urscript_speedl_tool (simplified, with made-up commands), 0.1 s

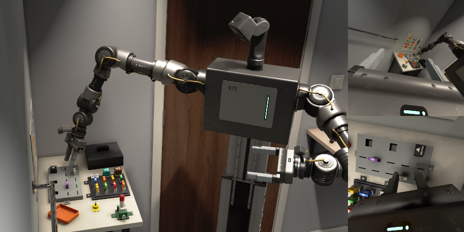R -440 1020 1755, -29 92 -24, -64 0 77, 40. L 276 657 1164, -96 7 27, 25 -23 94, 110. Base. Camera 1108, 2 40 92, 100 -5 0

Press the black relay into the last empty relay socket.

right: speedl(in_tool([0.098, 0.081, 0.044, -0.20, 0.00, 0.66]), a=5)
right: rq_move(163)
left: speedl(in_tool([0.000, 0.000, 0.000, 0.00, 0.00, 0.00]), a=5)
left: rq_move(0)
set_base([0.000, 0.000, 0.00])
